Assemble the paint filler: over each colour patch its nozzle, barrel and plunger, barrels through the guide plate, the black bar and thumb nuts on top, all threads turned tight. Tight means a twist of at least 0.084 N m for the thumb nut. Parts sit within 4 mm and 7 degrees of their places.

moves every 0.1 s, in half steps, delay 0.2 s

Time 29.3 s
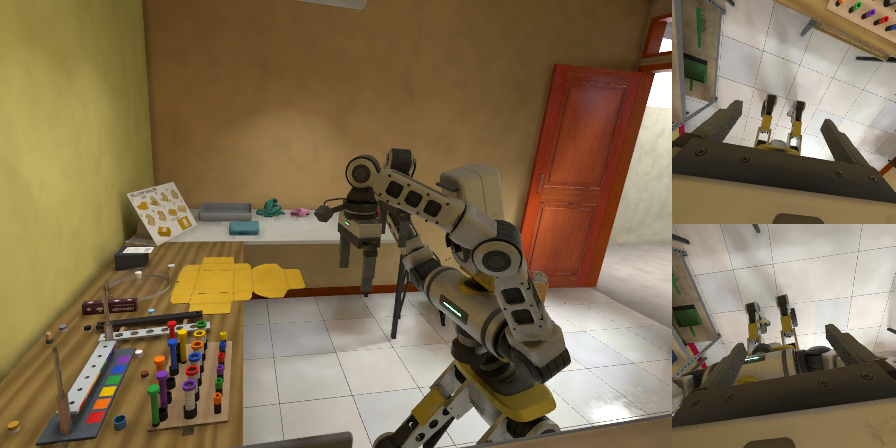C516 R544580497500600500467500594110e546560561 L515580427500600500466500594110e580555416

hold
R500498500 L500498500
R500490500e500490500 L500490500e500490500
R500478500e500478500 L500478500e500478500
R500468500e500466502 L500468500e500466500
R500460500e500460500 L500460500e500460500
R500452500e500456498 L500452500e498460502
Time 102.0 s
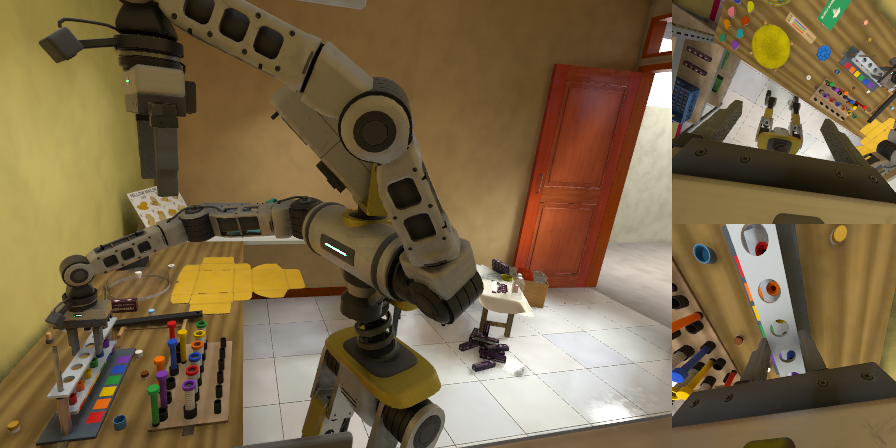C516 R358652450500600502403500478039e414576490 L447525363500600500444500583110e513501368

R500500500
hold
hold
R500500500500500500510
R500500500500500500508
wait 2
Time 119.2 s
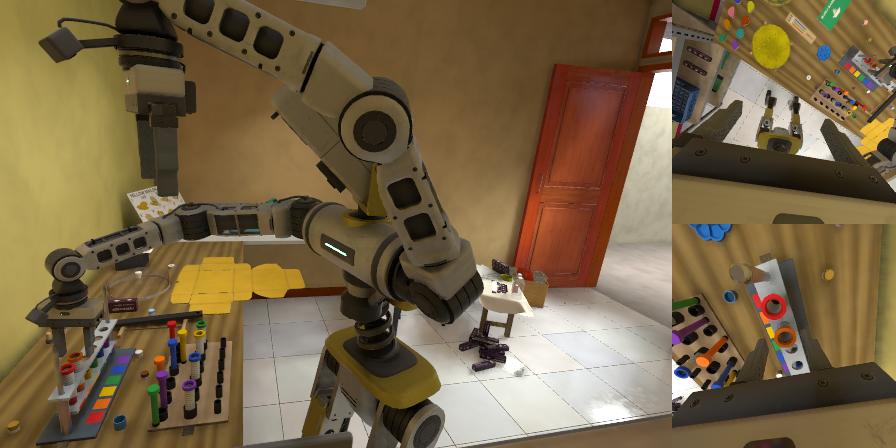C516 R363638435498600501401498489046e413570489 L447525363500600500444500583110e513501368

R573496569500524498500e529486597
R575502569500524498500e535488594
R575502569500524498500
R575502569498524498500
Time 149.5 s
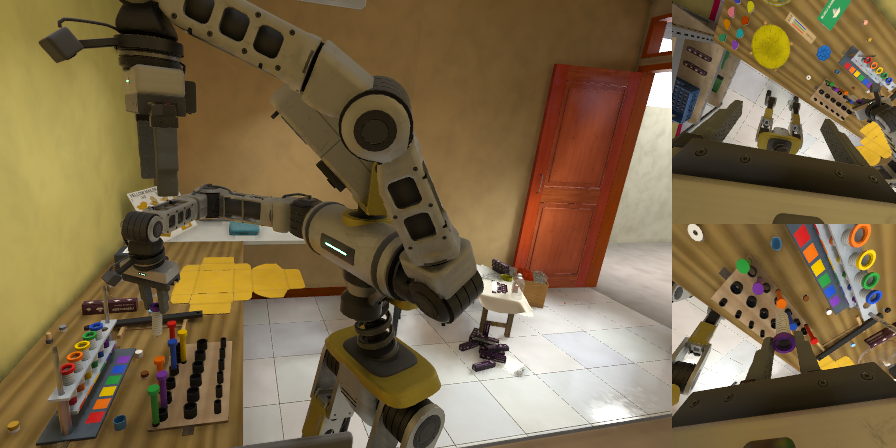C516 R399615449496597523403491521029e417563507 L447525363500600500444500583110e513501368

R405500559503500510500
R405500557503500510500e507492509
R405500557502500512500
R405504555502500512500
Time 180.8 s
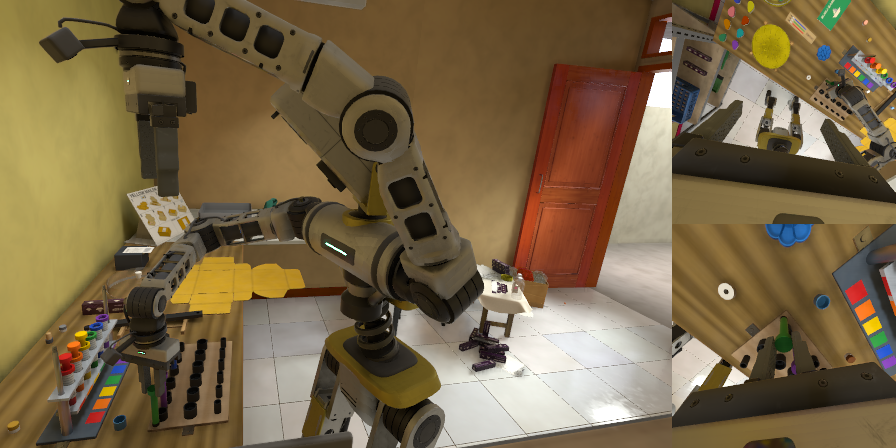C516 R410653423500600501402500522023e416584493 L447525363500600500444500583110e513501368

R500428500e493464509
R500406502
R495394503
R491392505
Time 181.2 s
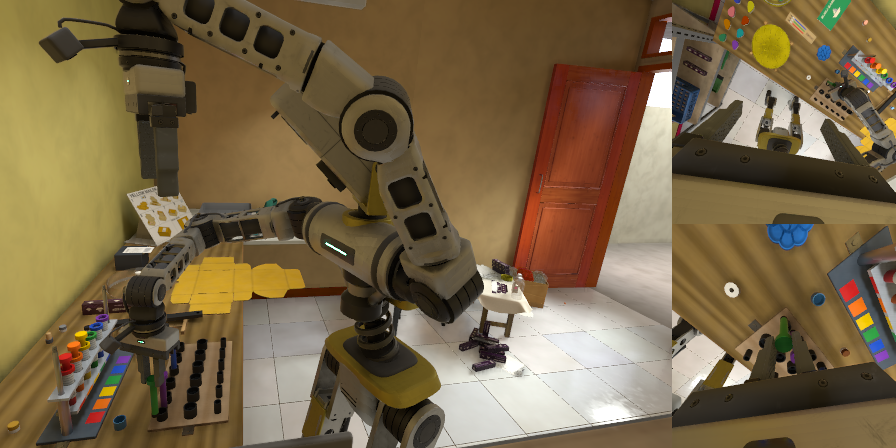C516 R410642423500600501402500522023e415577494 L447525363500600500444500583110e513501368

R484394510
R476396515
R458410524
R438432536
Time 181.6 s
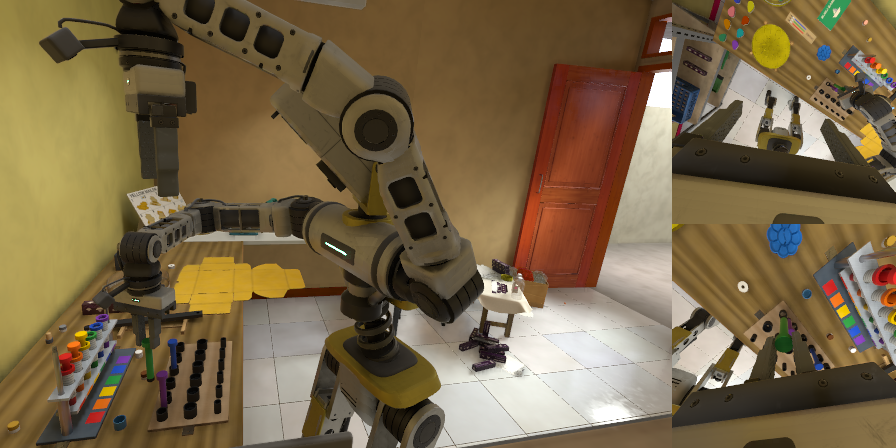C516 R408618425500600501402500522023e414569496 L447525363500600500444500583110e513501368

R423458548e505476525
R411482554e507484525
R407498555e505494519
R405502555
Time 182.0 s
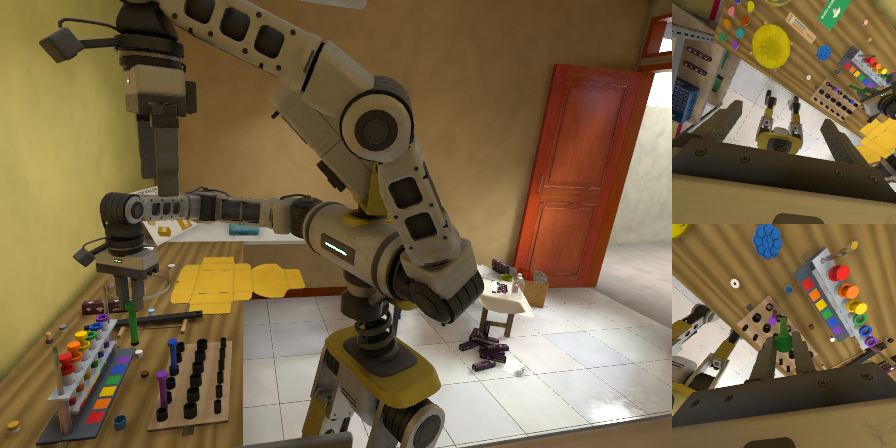C516 R393605433500600501402500522023e415564500 L447525363500600500444500583110e513501368

R405502555
R407502557
R409510556
R414522550
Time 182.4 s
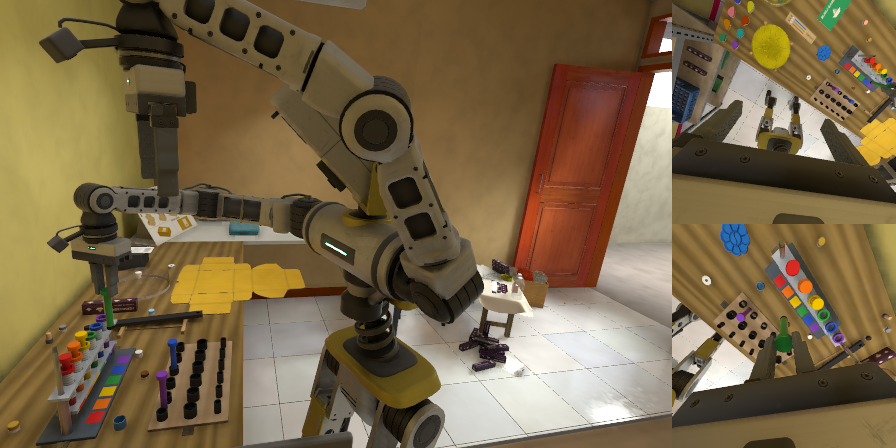C516 R373606445501600501402501522023e415563501 L447525363500600500444500583110e513501368

R434536537
R467546518
R489538505
R498518500
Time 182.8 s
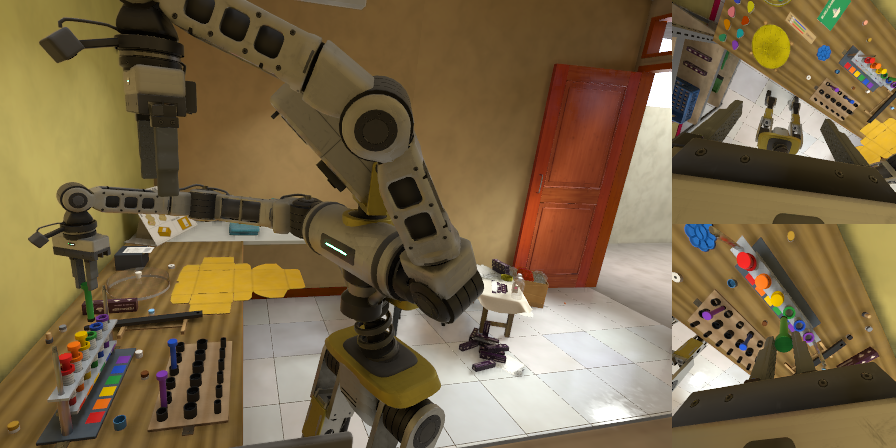C516 R357611455501600501402501522023e414565497 L447525363500600500444500583110e513501368

hold
hold
R500518498
R498534498
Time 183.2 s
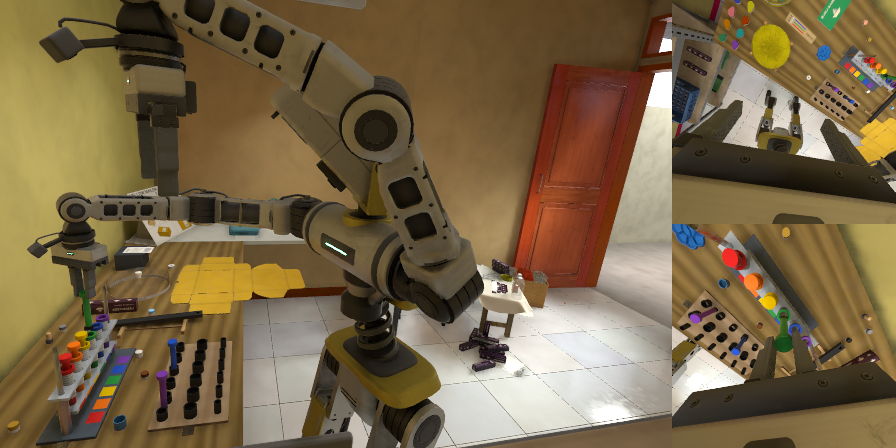C516 R357615455500600501402500522023e414566497 L447525363500600500444500583110e513501368

R498540498
R500540500e502508502
R500550500
R500562500
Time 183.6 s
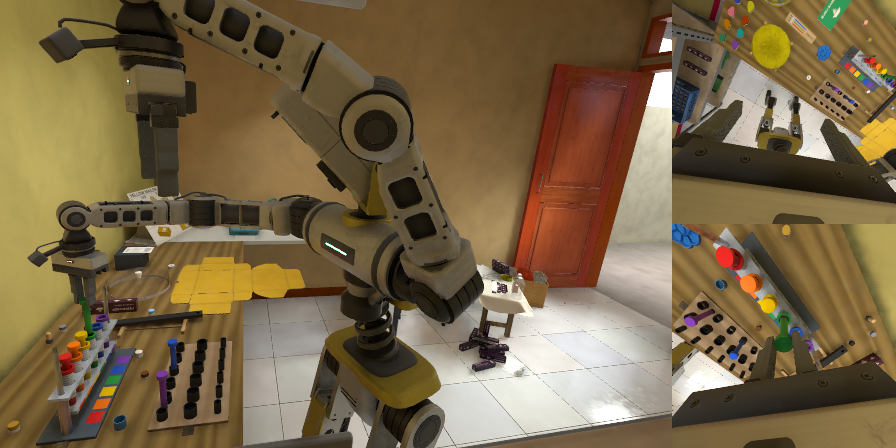C516 R357621455500600501402500522023e415569497 L447525363500600500444500583110e513501368

R500564500
R500558500
R500548500
R500538498
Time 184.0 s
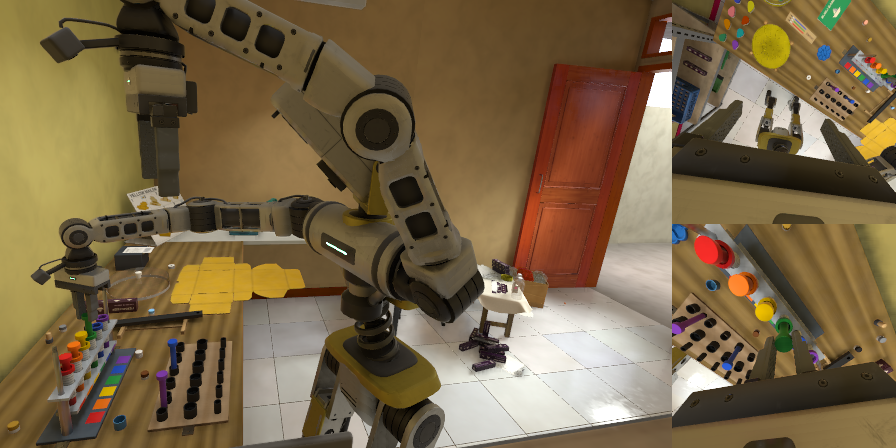C516 R357633455500600501402500522023e415573496 L448525363500600500444500583110e513501368

R500516498
R500508500
R500506500
hold
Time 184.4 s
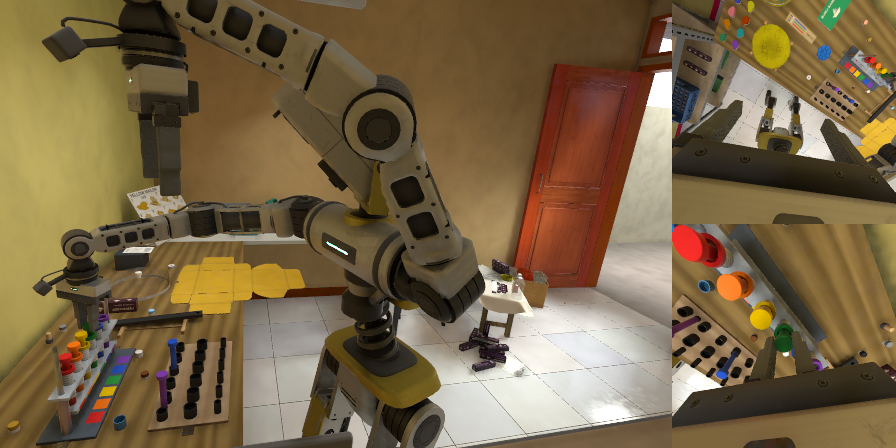C516 R357637455500600501402499522023e415574496 L448525363500600500444500583110e513501368

hold
hold
R500506500500500500518
hold
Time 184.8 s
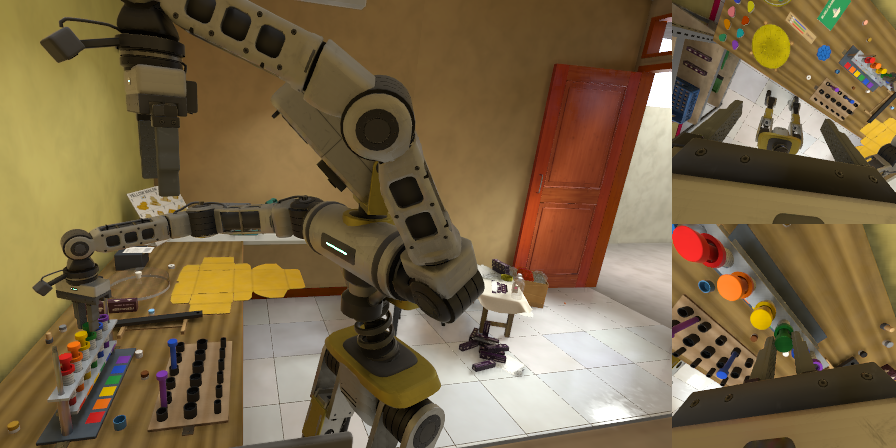C516 R357637455500600501402500522023e415574496 L448525363500600500444500583110e513501368

hold
R500498500
R500494500
R502476500
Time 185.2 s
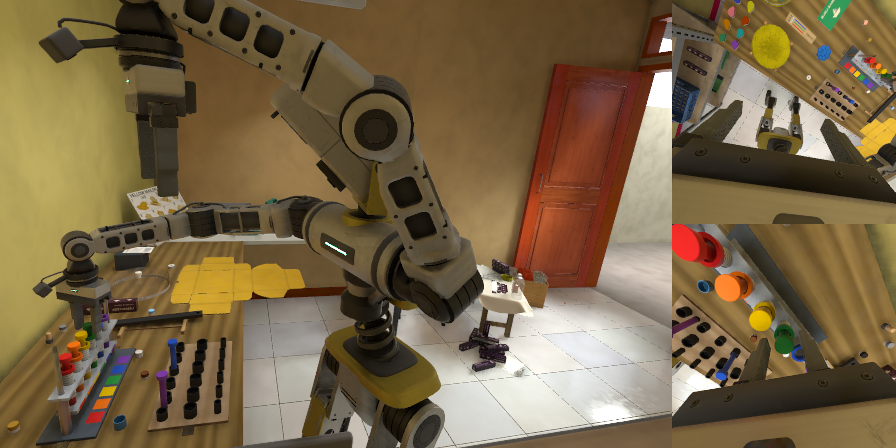C516 R357637455500600501402500522041e415575496 L447525363500600500444500583110e513501368

R510456503
R541458512
R574474521
R591488525e532486585
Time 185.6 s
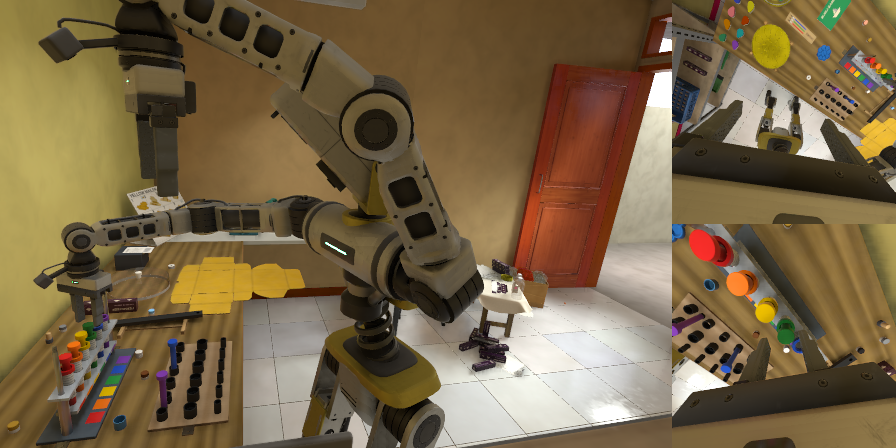C516 R360630456500600501402499522041e416572501 L447525363500600500444500583110e513501368

R597496526
R598502524
R595508526
R593520525
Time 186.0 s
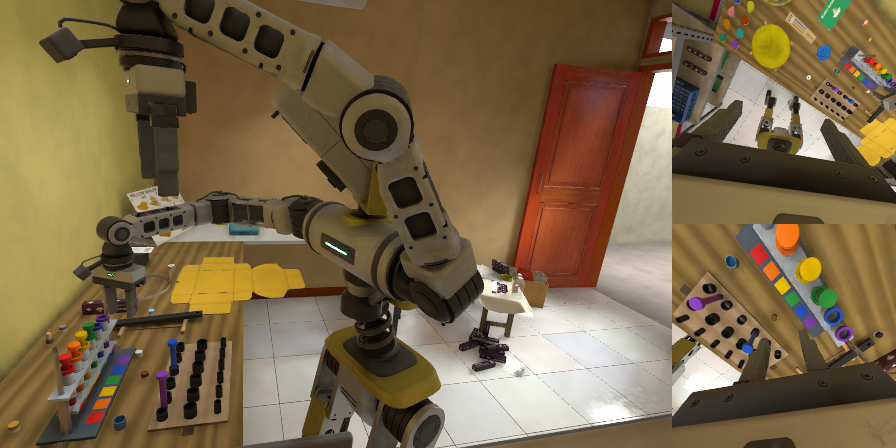C516 R381629461499600501402499522041e424570519 L447525363500600500444500583110e513501368

R588534523
R570554518
R551566513
R527562508
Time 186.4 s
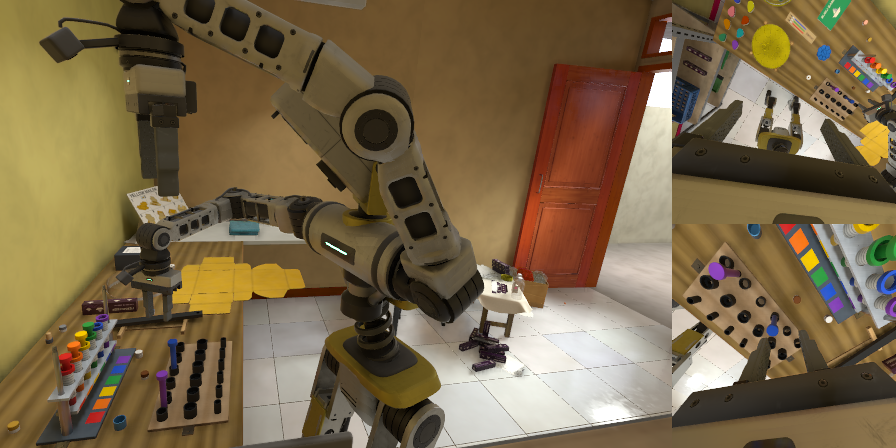C516 R399636466499600501402499522041e431569529 L448525363500600500444500583110e513501368

R510546501
R502526498
R500508500
hold
